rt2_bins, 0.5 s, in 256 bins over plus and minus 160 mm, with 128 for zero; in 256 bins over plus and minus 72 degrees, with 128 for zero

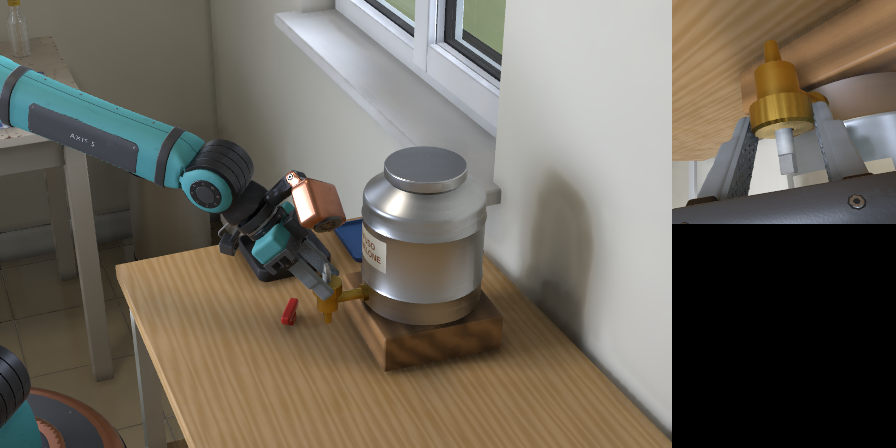R 677 -129 963, 69 -8 -72, 10 99 -1, 42. Camera 767 -1520 1843, -5 87 -49, 100 5 -1

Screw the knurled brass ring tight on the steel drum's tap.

0 130 127 130 128 128 83 180
